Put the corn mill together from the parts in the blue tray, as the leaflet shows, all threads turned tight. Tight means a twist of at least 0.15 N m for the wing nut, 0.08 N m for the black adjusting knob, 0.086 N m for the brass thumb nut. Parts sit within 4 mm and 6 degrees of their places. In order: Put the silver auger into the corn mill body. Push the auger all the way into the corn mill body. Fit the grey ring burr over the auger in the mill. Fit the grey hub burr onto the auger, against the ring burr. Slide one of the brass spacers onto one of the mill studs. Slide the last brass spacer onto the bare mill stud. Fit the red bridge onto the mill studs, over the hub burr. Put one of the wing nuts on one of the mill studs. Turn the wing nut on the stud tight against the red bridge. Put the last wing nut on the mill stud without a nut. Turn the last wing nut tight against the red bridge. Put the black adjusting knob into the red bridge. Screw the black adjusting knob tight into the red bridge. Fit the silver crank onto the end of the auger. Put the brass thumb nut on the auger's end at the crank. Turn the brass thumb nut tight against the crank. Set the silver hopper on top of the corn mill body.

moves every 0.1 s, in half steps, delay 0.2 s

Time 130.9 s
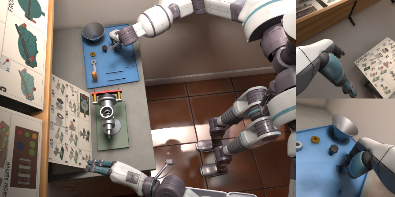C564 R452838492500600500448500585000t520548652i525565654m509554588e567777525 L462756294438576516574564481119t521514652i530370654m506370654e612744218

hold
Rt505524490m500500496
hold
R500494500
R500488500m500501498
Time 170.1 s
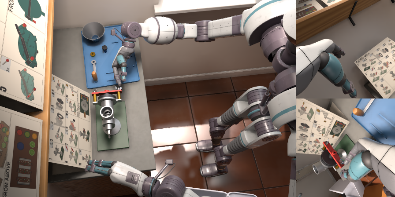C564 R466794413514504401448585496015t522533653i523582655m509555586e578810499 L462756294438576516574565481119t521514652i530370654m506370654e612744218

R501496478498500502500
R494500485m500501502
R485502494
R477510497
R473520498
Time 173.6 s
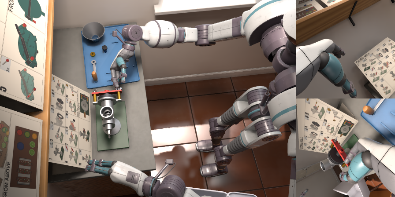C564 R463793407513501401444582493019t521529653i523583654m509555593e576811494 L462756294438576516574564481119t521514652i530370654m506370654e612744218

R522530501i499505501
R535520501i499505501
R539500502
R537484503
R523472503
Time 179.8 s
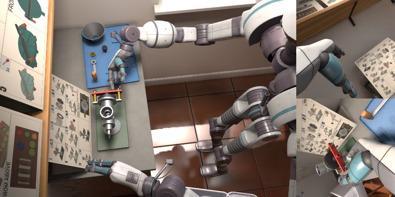C564 R460798414517506402439579494043t521516653i520605654m509555593e575809498 L462755294437576516574565481119t521514652i530370654m506370654e612744218

R471514575521482519500
R472514571521480521500i500499500
R473512567522478523500
R475512562522478525500
R474512560524478525500
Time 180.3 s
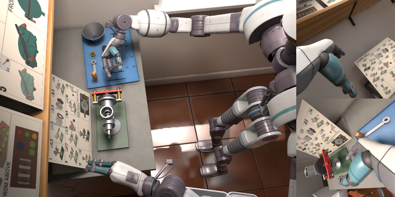C564 R453801434531527409426567495041t521516653i521600655m509555593e567799505 L462755294437576516574565481119t521514652i530370654m506370654e612744218

R478512556524480525500
R478510554524480525500
R481510549524478523500
R481508549522478523500
R483508547522480523500
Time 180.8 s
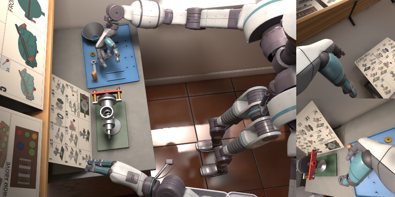C564 R448805447538550422415552492041t521516653i521600655m509555593e560790509 L462756294438576516574565481119t521514652i530370654m506370654e612744218

R484508543524480525500
R484506543524478525500
R484508543522478525500
R484508541522480523500
R486508540522480523500
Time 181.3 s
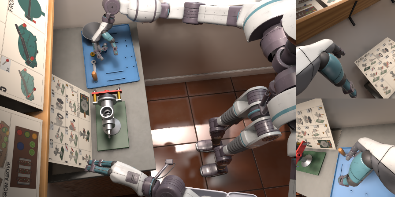C564 R443807460538572442408535483041t521516653i521600655m509555593e557784512 L462755294437576516574565481119t521514652i530370654m506370654e612744218

R486506540524478525500
R487508538524478525500
R487508536522480525500
R489510536522480523500
R489510536522478523500
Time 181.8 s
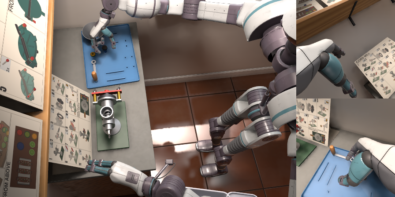C564 R439810472529589465406518470041t521516653i521600655m509555593e558780516 L462756294437576516574565481119t521514652i530370654m506370654e612744218

R489512534522478525500
R490518530522480525500
R492522527522480523500
R492526529519482519500
R492528531517484518500
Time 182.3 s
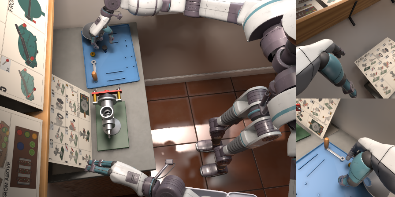C564 R435814481512598487411505455041t521516653i521600655m509555593e561779519 L462756294438576516574564481119t521514652i530370654m506370654e612744218

R492530529512488514500
R494524525507492509500
R495520519505496505500
R494514513
R497508507
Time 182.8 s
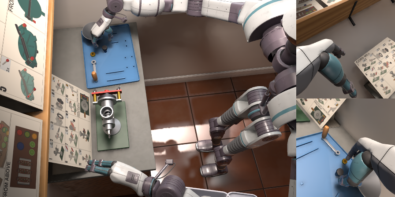C564 R433821490500600500416500445041t521516653i521600655m509555593e564780521 L462756294438576516574564481119t521514652i530370654m506370654e612744218

hold
hold
R502506498t500503500i500496500
R501510496t500505500i500495500
R503518493500498500500i500495500
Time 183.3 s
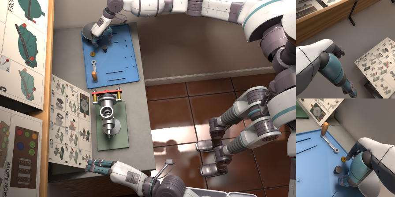C564 R432823490499600500416500445038t521517653i521598655m509555593e564780521 L462756294438576516574564481119t521514652i530370654m506370654e612744218

R501522496t500504500i500495500
R501528496t500504500i501495500
R502528498i501495500
R502526500t500504500i500495500
R502522500t500504500i500495500
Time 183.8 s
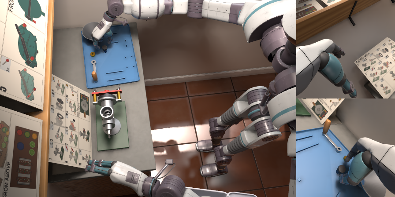C564 R433829489499600500417500445028t521523653i522590655m509555593e564783519 L462756294438576516574564481119t521514652i530370654m506370654e612744218

R500516500t500504500i500496500
R500512500t500504500i501495500
R500506500500498500500t500504500i501495500
Rt500504500i501496500
Rt500504500i500496500
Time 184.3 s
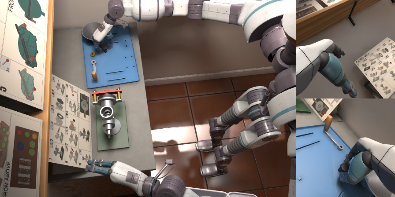C564 R433832489500600500417500444019t522529653i523583655m509555593e565784519 L462756294438576516574564481119t521514652i530370654m506370654e612744218

Rt500504500i500496500
Rt500505500i500496500
Rt500503499i500497499
Rt500509498i501491498m500500497
Rt501515496i502485495m500499496
Rt502517496i503483495m500499496
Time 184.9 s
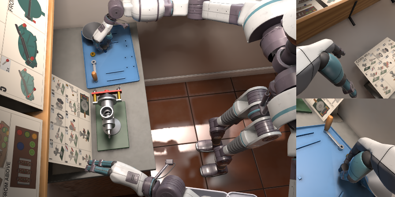C564 R433832489500600500417500444013t521533653i523579655m509555591e565784518 L462756294438576516574564481119t521514652i530370654m506370654e612744218

Rt502518496i503483495m500500496
Rm500500496
Rm500500496
Rm500500496
R500498500
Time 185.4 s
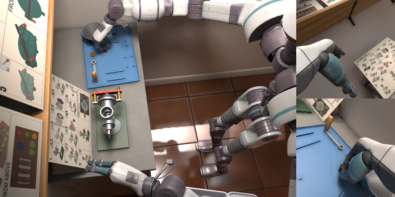C564 R433832489500600500417500444012t521534653i524579655m509554585e565784518 L462756294438576516574564481119t521514652i530370654m506370654e612744218

R500492500m500500496
R500484500
R500474498498502498500
R499464494495504495500m500501498
R502452484491506491500
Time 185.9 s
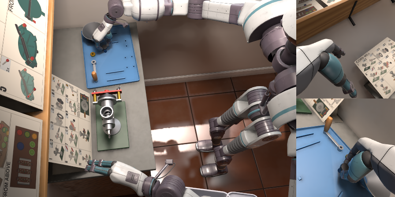C564 R433829489500600500417500444012t521534653i524579655m509554580e564783519 L462756294438576516574564481119t521514652i530370654m506370654e612744218

R502446471486510490500
R504446459484512486500
R507450449479514481500
R508458442477516479500
R507466440474518477500
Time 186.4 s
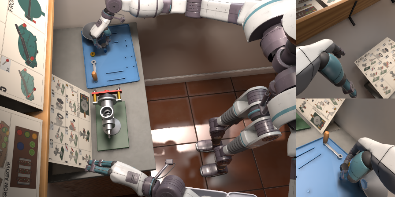C564 R435814478512598484412503453012t521534653i524579655m509555579e560781518 L462756294438576516574564481119t521514652i530370654m506370654e612744218

R508474442474518477500
R506478447474518477500
R506484447474518477500
R509490448474520477500
R507494452474520477500
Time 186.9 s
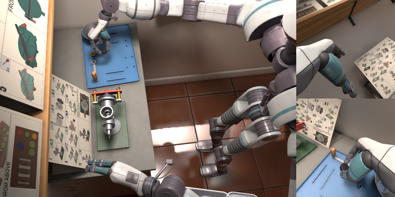C564 R437808463527588460407513467012t521534653i524579655m509555579e556783512 L462756294438576516574564481119t521514652i530370654m506370654e612744218

R508496454474518477500
R508496456475518479500
R508496454475518479500
R508498456474518477500
R508498456473518478500
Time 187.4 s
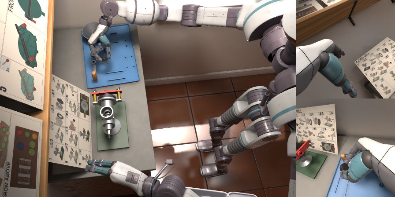C564 R440806451533572438406524477012t521534653i524579655m509555579e556788507 L462756294438576516574564481119t521514652i530370654m506370654e612744218

R508498458473518480500
R510498458475518479500
R510498458474518477500
R508498458474518477500
R508500460474518477500
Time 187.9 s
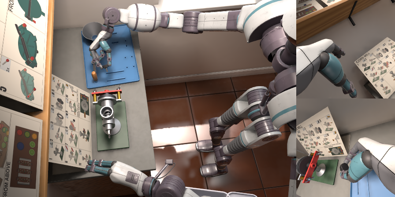C564 R442804439533548419409539485012t521534653i524579655m509555579e559795502 L462756294438576516574564481119t521514652i530370654m506370654e612744218

R508498460475520479500
R511500462475520479500
R510500460474518477500
R511500462474518477500
R510500458475516479500t503517495m500501500
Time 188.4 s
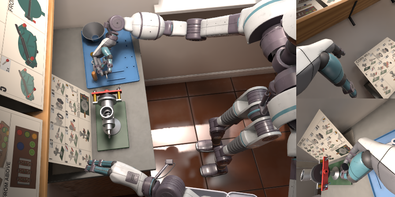C564 R444803427524519405417555490012t521534653i524579655m509555579e565804496 L462756294438576516574564481119t521514652i530370654m506370654e612744218

R510502456479514483500
R508500454484512486500
R506502459488510490500
R507502465491506493500
R504502473
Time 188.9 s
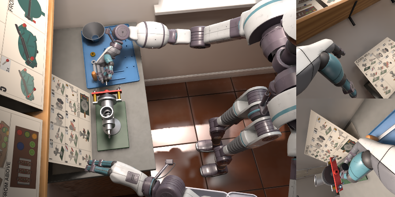C564 R446802416514501401424564490013t522534653i524579655m509556579e570811489 L462756294438576516574564481119t521514652i530370654m506370654e612744218

R502500484
R501500492
hold
hold
hold
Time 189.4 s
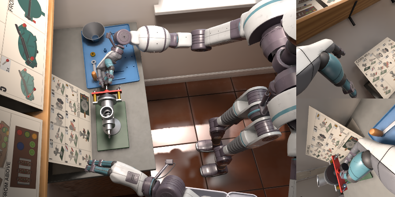C564 R446802413514500401424565489013t522534653i524579655m509556579e571813487 L462756294438576516574564481119t521514652i530370654m506370654e612744218

R500500498
R499500496498500500500
R499502494
R499502494498498500500
R499502494
R499500494
R501500494
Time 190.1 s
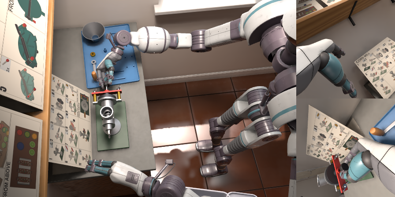C564 R446803411515498401424564487013t522534653i524579655m509556579e570813486 L462756294438576516574564481119t521514652i530370654m506370654e612744218

R501500494
R501500492
R501500490
R503500490
R503500490
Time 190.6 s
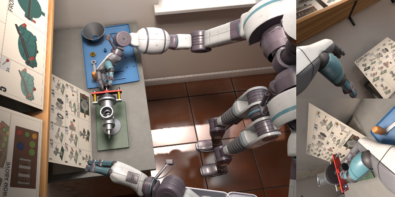C564 R446803410515498401424564488013t522534653i524579655m509556579e570813485 L462756294438576516574564481119t521514652i530370654m506370654e612744218

R503500490
R501498490
R501500492
R500500500
hold
